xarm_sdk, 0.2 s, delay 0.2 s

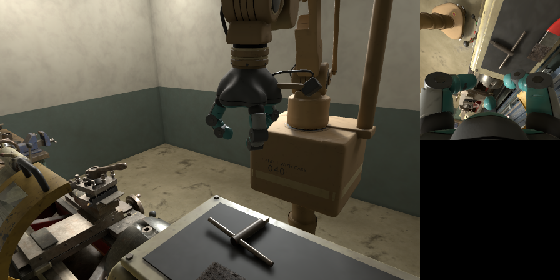R 659 134 1466, -1 -5 -100, 98 -18 0, 49, tips 0 -34 110, 30 18 110, -30 18 110. Camera 1040 385 1623, -70 -63 -34, -65 76 -5
arm.set_servo_cartesian([658.6, 133.5, 1465.5, -179.9, 3.1, 79.9])
arm.set_gripper_position(313)
arm.move_thumb(0.0, -34.2, 110.3)
arm.move_index(30.4, 17.6, 110.3)
arm.move_middle(-30.4, 17.6, 110.3)

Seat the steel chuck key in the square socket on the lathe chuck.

arm.set_servo_cartesian([698.6, 147.9, 1436.6, -181.8, 3.4, 51.8])
arm.set_gripper_position(255)
arm.move_thumb(0.0, -32.4, 109.7)
arm.move_index(28.0, 16.0, 110.2)
arm.move_middle(-29.0, 16.0, 110.2)
